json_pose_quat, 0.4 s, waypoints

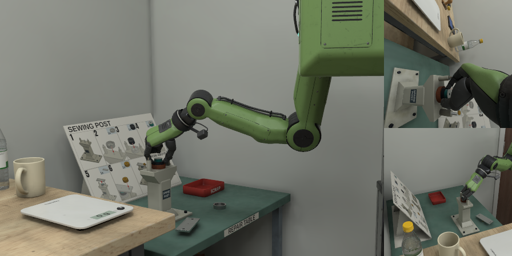R 520 -303 965, 21 -52 -83, 94 35 2, 15, tips 15 26 124, 15 68 125, 7 44 70, -10 40 62. Base. Camera 161 1093 1265, 18 -97 -14, -98 -18 -2
{"arm": {"position": [0.520, -0.303, 0.965], "rotation": [0.248, 0.546, 0.784, -0.160], "gripper": 0.015, "thumb": [0.015, 0.026, 0.124], "index": [0.015, 0.068, 0.125], "middle": [0.007, 0.044, 0.070], "ring": [-0.010, 0.040, 0.062]}, "base": [0.000, 0.000, 0.000]}

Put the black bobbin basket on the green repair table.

{"arm": {"position": [0.519, -0.303, 0.982], "rotation": [0.247, 0.550, 0.781, -0.161], "gripper": 0.000, "thumb": [0.016, 0.038, 0.122], "index": [0.017, 0.056, 0.123], "middle": [0.007, 0.044, 0.065], "ring": [-0.010, 0.041, 0.058]}}
